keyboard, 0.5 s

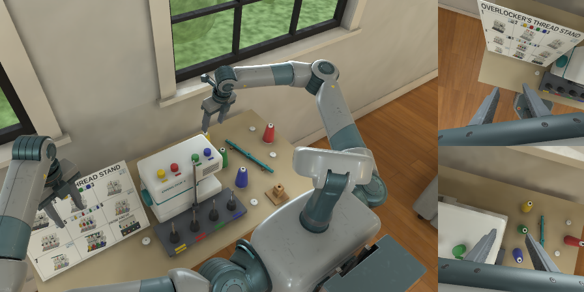R -2 887 969, -16 97 19, 76 0 65, 72. L -396 802 494, 0 100 0, 53 0 85, 58. Base. Camera 1204, 2 72 69, 100 -3 0

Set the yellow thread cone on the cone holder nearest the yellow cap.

R> a29 f70 w89 k2 q2 l2
